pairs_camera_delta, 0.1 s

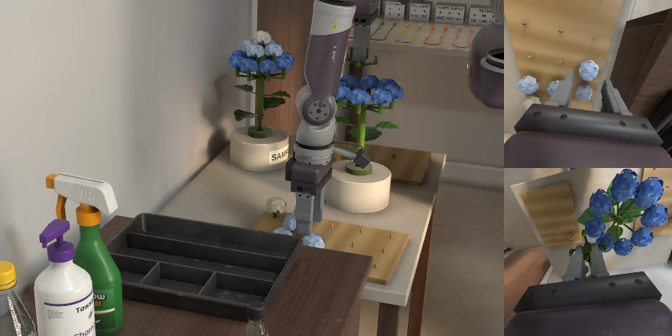R 233 -244 1762, -2 93 38, -30 35 -89, 15. L 105 97 1506, -2 93 37, -36 34 -87, 54. Base. Camera 1446, 2 -93 -37

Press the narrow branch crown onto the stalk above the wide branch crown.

R: position x=-2 y=+15 z=-51 rotation rx=-0.5 ry=-0.5 rz=-0.2 grip=-15 | L: position x=+0 y=+0 z=+0 | base forward=+0 left=+0 turn_left=+0.0
